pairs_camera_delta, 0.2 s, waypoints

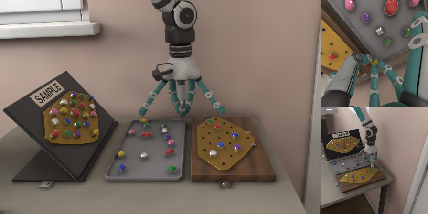R 61 7 941, 5 95 32, 7 -32 95, 13, tips 0 -14 146, 106 -34 135, 9 12 146, -8 12 147, -104 -34 137. Base. Camera 1100, -5 -95 -31

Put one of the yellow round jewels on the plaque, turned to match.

position x=+30 y=-2 z=-31 rotation rx=+0.3 ry=+8.1 rz=+2.8 grip=-13 thumb thumb_x=+0 thumb_y=+7 thumb_z=-4 index index_x=-6 index_y=+2 index_z=+4 middle middle_x=-4 middle_y=-6 middle_z=-3 ring ring_x=+5 ring_y=-6 ring_z=-4 little little_x=+3 little_y=+1 little_z=+2 | base forward=+0 left=+0 turn_left=+0.0
